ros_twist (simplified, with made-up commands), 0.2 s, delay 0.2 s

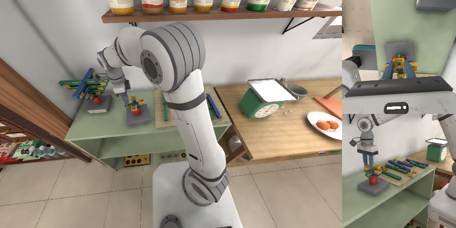R 482 340 163, 1 0 -100, 99 14 1, 29. Base. Camera -1 142 610, 62 -7 -78, -11 -99 0

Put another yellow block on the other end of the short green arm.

twist: {linear: {x: 0.001, y: 0.006, z: -0.033}, angular: {x: 0.00, y: 0.00, z: 0.00}}
gripper: {position: 0.000}
cmd_vel: {linear: {x: 0.000, y: 0.000}, angular: {z: 0.00}}
